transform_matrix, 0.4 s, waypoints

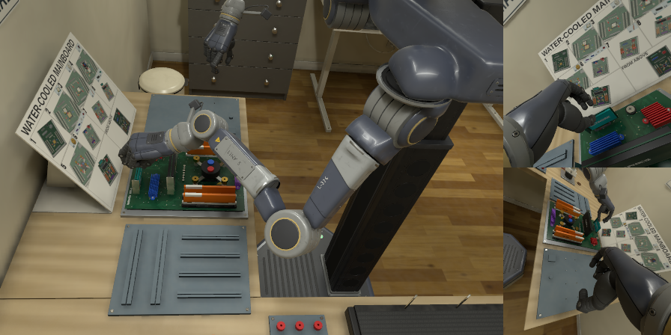R 384 -306 162, 0 0 -100, 50 87 0, 32, tips 15 15 109, 16 80 109, 6 44 74, -10 40 66, -21 39 60. L 595 39 94, 34 -8 -94, -94 0 -35, 17, tips 15 -31 124, 24 -63 125, 6 -63 125, -10 -40 66, -22 -40 59. Base. Camera 424 746 825, -12 -69 -72, -99 6 10
right matrix: -0.867 0.497 0.000 0.384 0.497 0.867 0.001 -0.306 0.001 0.001 -1.000 0.162; gripper: 0.032; thumb: 0.015 0.015 0.109; index: 0.016 0.080 0.109; middle: 0.006 0.044 0.074; ring: -0.010 0.040 0.066; little: -0.021 0.039 0.060
left matrix: -0.026 -0.939 0.344 0.595 -0.997 -0.002 -0.082 0.039 0.078 -0.345 -0.935 0.094; gripper: 0.017; thumb: 0.015 -0.031 0.124; index: 0.024 -0.063 0.125; middle: 0.006 -0.063 0.125; ring: -0.010 -0.040 0.066; little: -0.022 -0.040 0.059
base: 0.000 0.000 0.000

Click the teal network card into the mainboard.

right matrix: -0.867 0.498 0.000 0.384 0.498 0.867 0.000 -0.305 0.000 0.000 -1.000 0.163
left matrix: -0.027 -0.939 0.344 0.595 -0.997 -0.002 -0.082 0.039 0.078 -0.345 -0.935 0.104; gripper: 0.036; thumb: 0.015 -0.018 0.124; index: 0.024 -0.075 0.125; middle: 0.006 -0.075 0.125; little: -0.021 -0.039 0.059
